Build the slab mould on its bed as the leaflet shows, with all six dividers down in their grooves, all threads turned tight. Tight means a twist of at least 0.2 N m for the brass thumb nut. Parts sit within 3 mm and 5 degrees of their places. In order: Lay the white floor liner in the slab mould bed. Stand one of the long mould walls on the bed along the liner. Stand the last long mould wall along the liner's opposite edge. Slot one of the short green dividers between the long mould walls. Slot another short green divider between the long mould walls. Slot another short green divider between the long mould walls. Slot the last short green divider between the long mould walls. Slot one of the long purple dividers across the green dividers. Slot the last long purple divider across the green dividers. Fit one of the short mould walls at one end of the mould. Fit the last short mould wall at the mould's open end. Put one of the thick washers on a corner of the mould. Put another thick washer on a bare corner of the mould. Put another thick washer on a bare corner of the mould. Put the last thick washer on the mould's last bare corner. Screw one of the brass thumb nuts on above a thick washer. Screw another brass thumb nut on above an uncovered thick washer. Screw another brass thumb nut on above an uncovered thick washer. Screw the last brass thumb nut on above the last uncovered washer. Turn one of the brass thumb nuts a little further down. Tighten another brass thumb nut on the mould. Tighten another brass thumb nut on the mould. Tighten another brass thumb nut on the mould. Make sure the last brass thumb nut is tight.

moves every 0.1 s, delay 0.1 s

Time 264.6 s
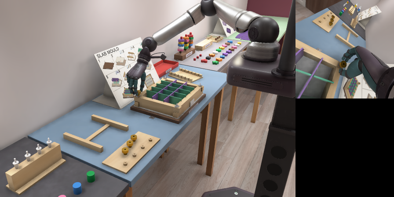C526 R489643567500600500443500418029t515525624i523568625m507569625r490540566l478539560e576546608

Rt500505500i500495500m500495500
Rt500504500i500495500m500495500
Rt500501500i500499500m499500500
Rt501514496i499495498m499495498r500500498l501501498
Rt502525491i498490496m499490495r500500497
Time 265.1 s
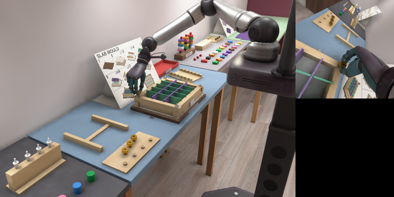C526 R489643567500600500443500418020t515530624i524564625m506565625r490540565l479539559e576546608

Ri498489496m500489495l501501497
Rt502524491i498488496m500488495r500500497l501500497
R500499499500502500500t502522492m500489496r500500497
R500499500500512500500r500500497l500500498
R500499499501526500500r500500497l500500498
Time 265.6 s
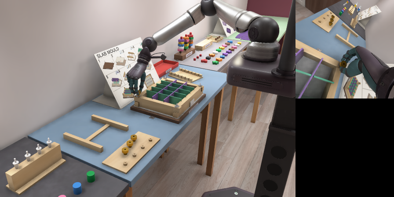C526 R489643567500600500439500421018t515531624i523564625m506564625r490540561l479540555e577545608

R500500498501543500500t502521493i499489497l500500498
R501500497500555500500m500491497r500501497l500501498
R501500498500559501500t501520493i499491497l500501498
R501500499500557501500i498493498m500492497l500501498
R501500500501554501500t505518494m500492497r499501498
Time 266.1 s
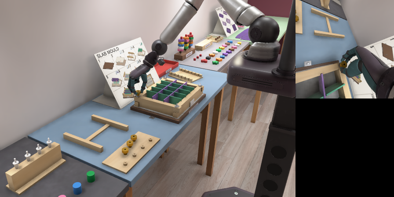C526 R489643567501600499400501493018t512530624i524562625m506564625r490541557l479541552e562517585

R501499501501552500500i498494499l500501499e449471392
R501499501502550500500t507517495i499494498r499501499
R501499501502543500500i499493498r500502499
R501499500502534500500t504517495m500492497
R501500500501528500500
